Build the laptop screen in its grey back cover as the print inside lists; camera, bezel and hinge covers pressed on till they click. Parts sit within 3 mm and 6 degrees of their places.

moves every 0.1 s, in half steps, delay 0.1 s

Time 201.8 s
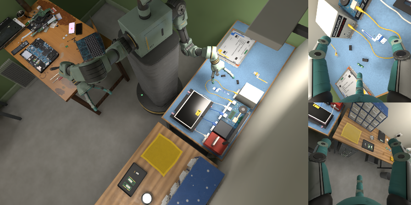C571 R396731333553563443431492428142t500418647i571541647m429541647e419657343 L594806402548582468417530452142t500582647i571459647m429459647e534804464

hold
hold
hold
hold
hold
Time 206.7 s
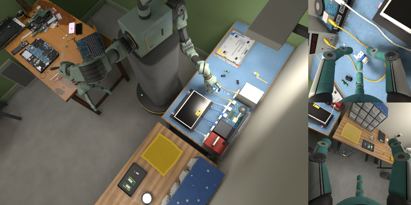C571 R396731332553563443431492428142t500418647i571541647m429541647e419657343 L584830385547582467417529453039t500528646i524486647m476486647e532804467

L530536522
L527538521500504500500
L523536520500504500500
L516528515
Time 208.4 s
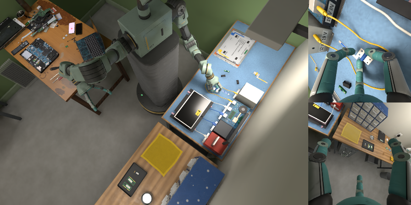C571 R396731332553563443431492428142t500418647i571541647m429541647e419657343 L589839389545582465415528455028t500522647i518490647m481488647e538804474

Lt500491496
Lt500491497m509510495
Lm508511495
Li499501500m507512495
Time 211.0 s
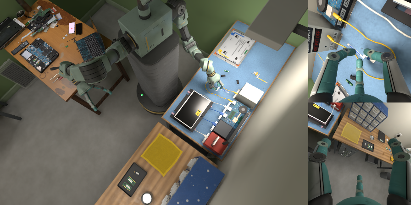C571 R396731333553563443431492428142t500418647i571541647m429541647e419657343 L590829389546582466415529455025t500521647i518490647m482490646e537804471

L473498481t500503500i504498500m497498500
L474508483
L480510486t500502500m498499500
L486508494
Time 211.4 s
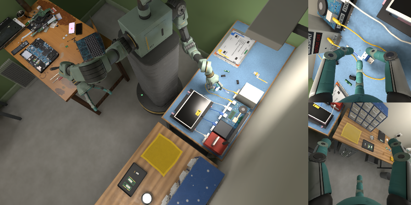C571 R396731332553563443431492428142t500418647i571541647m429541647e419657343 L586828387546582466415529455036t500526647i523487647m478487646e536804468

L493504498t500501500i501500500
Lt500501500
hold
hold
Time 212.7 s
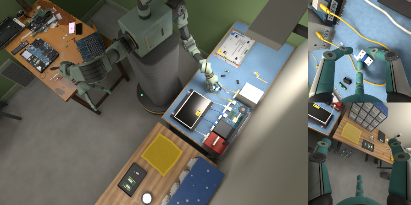C571 R396731333553563443431492428142t500418647i571541647m429541647e419657343 L589837391547582466416528454039t500528647i524486647m476486647e536804475

L503510506
hold
hold
Lm499500500
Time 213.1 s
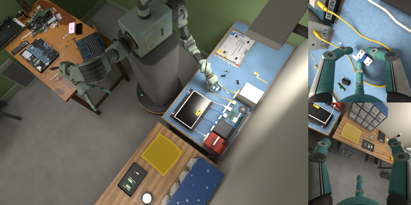C571 R396731333553563443431492428142t500418647i571541647m429541647e419657343 L589839391546581465416528453039t500527646i524486647m476486646e537804476

Lt500497501i496502500m503502500
Lt500496500i495502500
Li495502500m504503500
Lt500495500i496502500m504503500
L504504504i497502500m504503500
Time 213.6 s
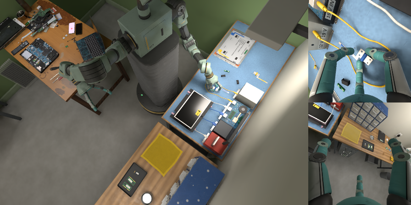C571 R396731333553563443431492428142t500418647i571541647m429541647e419657343 L588839391546582465416527453032t500524646i520488647m479488646e537804476

Lt500501500i499501500m501501500
Lt500498499i495503498m505503498
Lt500494497i491505495m509506495
Lt500491497i489507494m511507494
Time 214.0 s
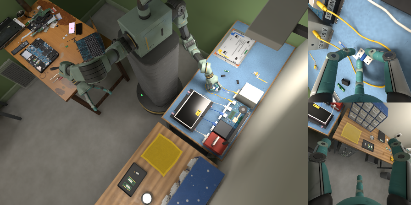C571 R396731333553563443431492428142t500418647i571541647m429541647e419657343 L589839391546582465416528453027t500523646i517490646m481488647e537804476

Lt500491497i492505496
Lm508509496
Lt500492497m506511496
Lt500492497
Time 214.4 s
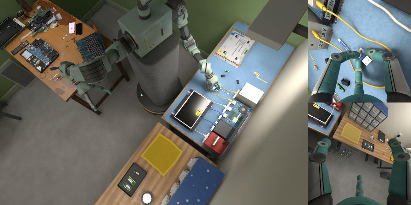C571 R396731332553563443431492428142t500418647i571541647m429541647e419657343 L589839391546582465416528453016t500521645i507496641m485487645e537804476

hold
hold
L503498506
L503494506m506512496
L503486506e506498495
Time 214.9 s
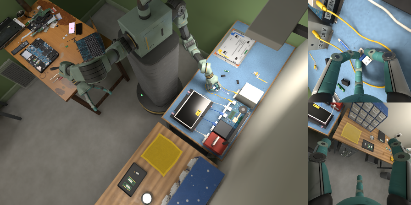C571 R396731332553563443431492428142t500418647i571541647m429541647e419657343 L589839391546582465416528453016t500521646i506497641m485488645e537804476

L501476504e506498492
L501464501t500494498i503498502m502510497e505498488
L499456501t500496499i506496504m500506499e502498485
L499454501e501498483
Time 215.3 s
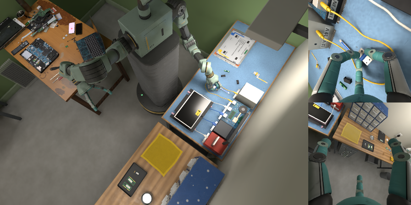C571 R397731333553563443431492428142t500418647i571541647m429541647e419657343 L589836391546582466416528454018t500522646i507496642m483489646e537804476

L500456503
L500466503i501499500
L500476503
L500484503
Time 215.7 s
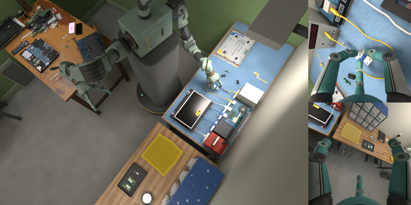C571 R396731332553563443431492428142t500418647i571541647m429541647e419657343 L589830391547582466416528454022t500522646i512493644m481489647e537804474

hold
hold
hold
hold
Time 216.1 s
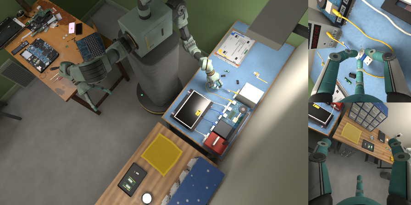C571 R396731333553563443431492428142t500418647i571541647m429541647e419657343 L589829391546582466416528454022t500522646i512493644m481489647e537804473

L501480504
L502462509
L506434519
L512414532e504496480
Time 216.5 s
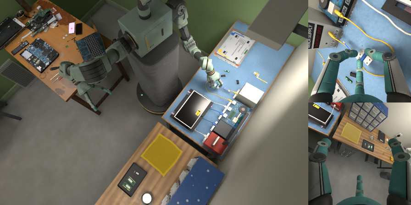C571 R396731333553563443431492428142t500418647i571541647m429541647e419657343 L589826392547582466416528454022t500522646i512493644m481489647e537804473

L521400556m504505497e508496488
L530398578e513496496
L538406600e515496511
L543416614501502499500i499501499m506506497e519496521
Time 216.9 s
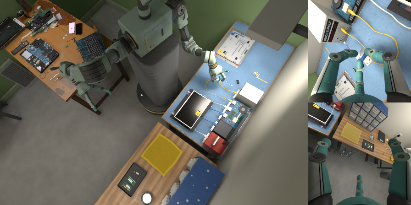C571 R396731332553563443431492428142t500418647i571541647m429541647e419657343 L592812399546582466416528453022t500522646i512493644m481489646e537804471

L547428624t500494498i498502499m507507497e523496535
L549438630t500493497i497502498m508507496e528494550
L550450635500502500500t500492497i496502498m509508496
L552458636500502500500t500493497i498501499m507508496
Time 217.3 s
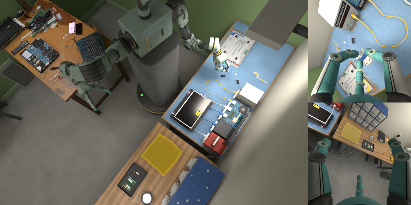C571 R396731333553563443431492428142t500418647i571541647m429541647e419657343 L599802417546582465416529454020t500522646i510494643m482489646e540803476

L552466639t500497499i503498502m503506498
L553472640500502500500
L554480642
L554484642499502499500e511478605
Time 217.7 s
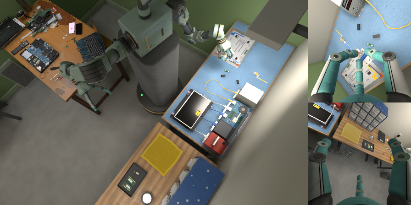C571 R396731333553563443431492428142t500418647i571541647m429541647e419657343 L607797438546582465415528455022t500522646i511493644m482489646e545801489

L553492640500502497500e499480595
L551496642500502497500e491484580
L551502642501502499500e489484569
L551506642e488486559
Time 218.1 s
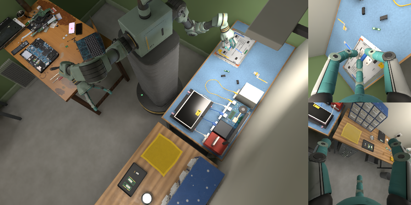C571 R397731333553563443431492428142t500418647i571541647m429541647e419657343 L614796458546581464415529456022t500523646i512493644m482489646e546798504

L553514640501502499500e489488548
L552520639e491490538
L552526639499502499500e496492528
L550532637e500492521
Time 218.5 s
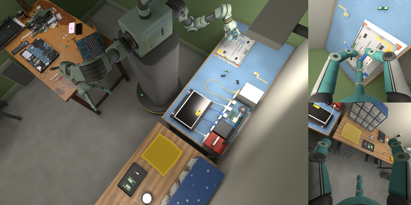C571 R397731333553563443431492428142t500418647i571541647m429541647e419657343 L622798479546581464414529458022t500522646i512493644m482489646e544796513

L549540636499502499500e505492514
L548550632t500495498e511492509
L545562629501502499500t500494498i498501499m505506497e514492504
L543572620501502499500t500493497i497502498m506507496e518490500
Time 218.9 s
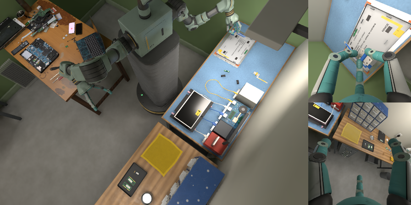C571 R397731333553563443431492428142t500418647i571541647m429541647e419657343 L631806502545581462414529458022t500522646i512493644m482489646e545794516

L539586610t500492497i496503498m508508496e522492494
L535596600501502499500t500491497i496503498m509509496e522492494
L527602578t500491496i496502498m510510495e519496491
L519600558e515498490
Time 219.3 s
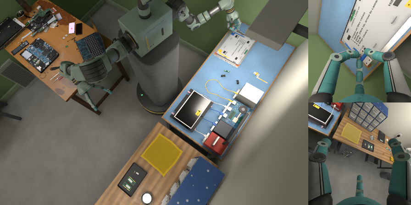C571 R397731333553563443431492428142t500418647i571541647m429541647e419657343 L636818516545581462413529459018t500521646i508496642m482489646e547793516

L511586536e508500488
L505568520e503502489
L501546510e502502490
L498530504t500493497i502499501m507510495
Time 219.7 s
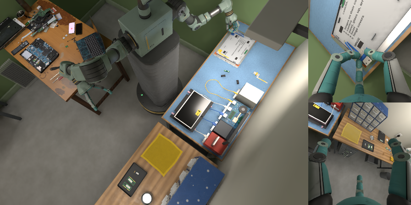C571 R397731333553563443431492428142t500418647i571541647m429541647e419657343 L638831522545581462413529460016t500521646i506496641m483488646e549793515

Lt500496499i505497503m502508498
Li506497503m501506498
hold
Lt500496498
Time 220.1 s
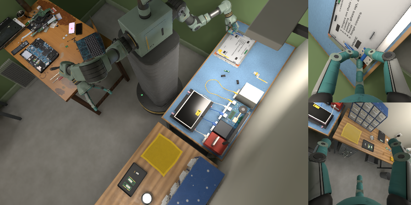C571 R397731333553563443431492428142t500418647i571541647m429541647e419657343 L638834522545581462413530460021t500522646i510494644m481489647e549793514

L499498501m504505498
hold
hold
hold
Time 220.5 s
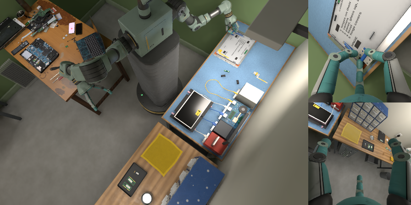C571 R397731333553563443431492428142t500418647i571541647m429541647e419657343 L638834522545581462413530460022t500522646i512493644m481489647e549793514

hold
L497496500
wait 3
L497498500
hold
hold
L496500501499500499500
L494502503497500497500
L494508503
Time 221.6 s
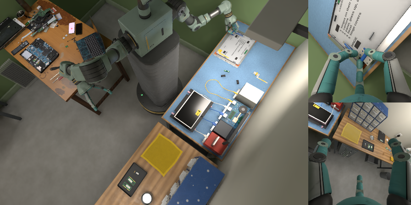C571 R397731333553563443431492428142t500418647i571541647m429541647e419657343 L638834522546581462414530460022t500522646i512493644m481489647e548793514

L494512503499498496500t500497499m505505497
L496512501
L496510501
L499506501
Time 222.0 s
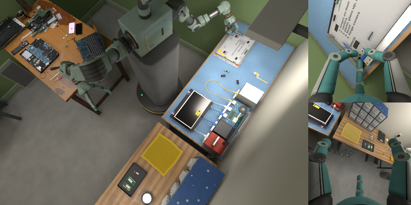C571 R397731333553563443431492428142t500418647i571541647m429541647e419657343 L638836522547580462414531459022t500522646i512493644m481489646e547794513

L499506501
hold
hold
hold
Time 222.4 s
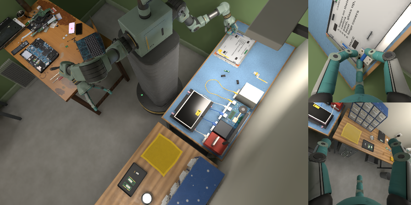C571 R397731333553563443431492428142t500418647i571541647m429541647e419657343 L638837522548579462415531459022t500522646i512493644m482489646e547794513

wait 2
L499494501t500497499m503504499
Lt500499500m501501500
Lt500501500m499500500
Lt500502500i502499500m498499500
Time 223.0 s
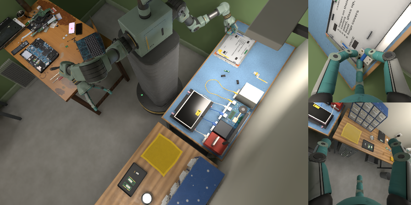C571 R397731333553563443431492428142t500418647i571541647m429541647e419657343 L637837522547579462415531459023t500523646i512493644m481489646e547794513

Lt500503499i504498500m497499499
Lt500503500i503498500
Lt500501500i506496501m499499500
L497498500i506496502m499499501
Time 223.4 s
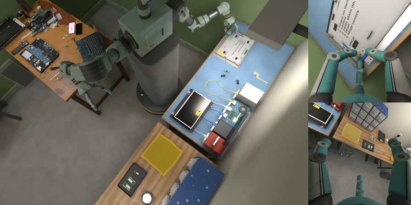C571 R397731333553563443431492428142t500418647i571541647m429541647e419657343 L638837522547579462415531459029t500526646i515492644m479488646e547794513

hold
L497498500i503498501
Lt500501500i502499500
Li502499500
Lt500504501i504498501m497499500
L500496500t500505501i504498501
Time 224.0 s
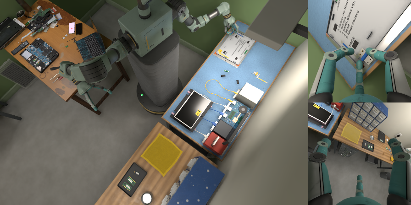C571 R397731333553563443431492428142t500418647i571541647m429541647e419657343 L637837522547579462415531459034t500526646i521488646m478487647e547794513

L500492500t500505501
L500486500i502499500
L499478501t500504500
L499466501
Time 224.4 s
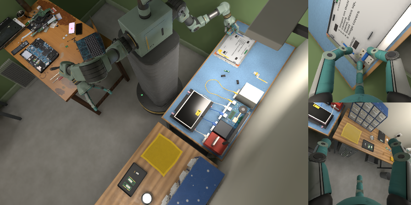C571 R397731333553563443431492428142t500418647i571541647m429541647e419657343 L638836522547579462415531459042t500530647i524486646m475486647e547794513

L499456501t500499500
L499452501
L499452501i501500500
L497462503t500499500
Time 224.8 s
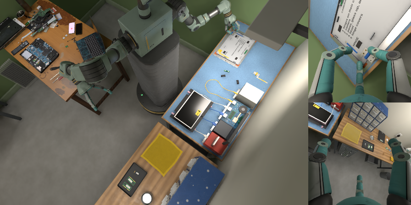C571 R397731333553563443431492428142t500418647i571541647m429541647e419657343 L638831522548579462415531458043t500531647i525486646m475486647e547794514

L497472503e504498502
hold
L499490501
hold
